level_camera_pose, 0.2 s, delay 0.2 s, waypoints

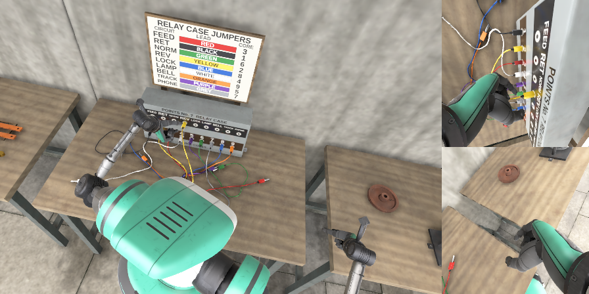R 543 1037 388, -45 68 58, 87 48 12, 27, tips 15 17 124, 15 76 125, 6 44 74, -10 40 66, -21 39 59. L -92 992 822, 84 30 45, 33 -94 1, 25, tips 15 -18 124, 15 -73 125, 6 -43 74, -10 -40 66, -22 -39 59. Base. Camera 2055, 8 80 59, 99 -11 0
R636759347455568558587548512027t500500500i500500500m500500500r500500500l500500500 L477748456584530545533406501025t500500500i500500500m500500500r500500500l500500500 B500500500

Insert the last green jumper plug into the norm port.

R635759346454568558587549512027i501500500r500499499 L470741443587536533540409493027t500501500i500497500m499499499 B499500500
